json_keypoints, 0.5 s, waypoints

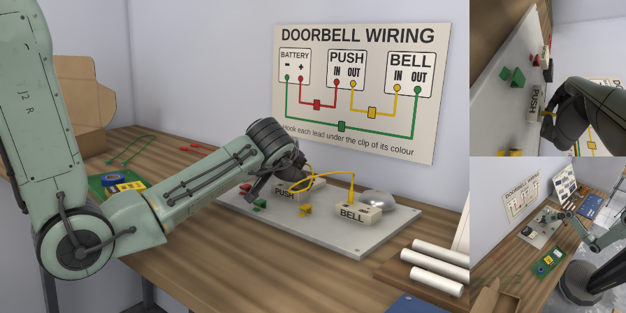R 658 -55 49, 73 -24 -64, 43 89 15, 0, tips 21 43 128, 25 67 130, 8 52 82, -13 48 73. Camera -110 -547 377, 71 65 -29, 67 -74 0
{"arm": {"points": [570.1, -26.4, 126.0, 653.5, -64.4, 47.8, 662.1, -46.6, 50.9], "thumb": [21.4, 43.2, 128.0], "index": [24.7, 67.1, 130.0], "middle": [8.2, 52.3, 82.2], "ring": [-13.2, 48.5, 73.2]}}

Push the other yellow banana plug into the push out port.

{"arm": {"points": [586.0, 1.7, 121.9, 648.0, -65.7, 43.6, 662.8, -52.6, 46.7], "thumb": [25.3, 63.6, 116.7], "index": [29.4, 46.1, 117.2], "middle": [8.2, 53.4, 76.8], "ring": [-13.2, 50.3, 68.2]}}
